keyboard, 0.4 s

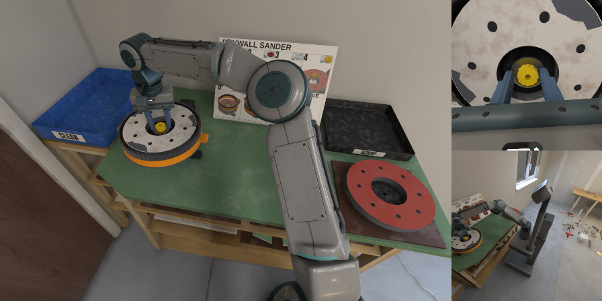R -203 455 513, 0 100 -1, -99 0 -14, 40. Base. Head 8 48. Camera 591, 0 75 66, 100 0 0

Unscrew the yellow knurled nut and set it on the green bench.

> r1 e48
